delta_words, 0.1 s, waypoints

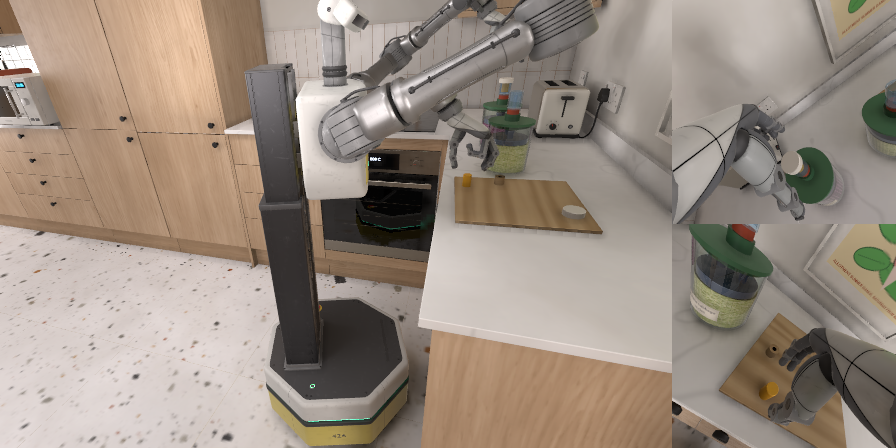R 350 336 936, 0 100 0, 96 0 -28, 60, tips 12 12 134, 26 89 135, 7 89 135, -11 43 71. L 557 106 1319, 0 100 0, -94 0 33, 104, tips 9 10 133, 25 -112 135, 6 -113 135, -11 -113 131. Base. Camera 1311, -3 47 88, 100 6 0

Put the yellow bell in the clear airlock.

R down 22 ccw 1 close 28t503515501i500485500m500484500r500500500 L right 1 down 1 tipaway 0 B500500500
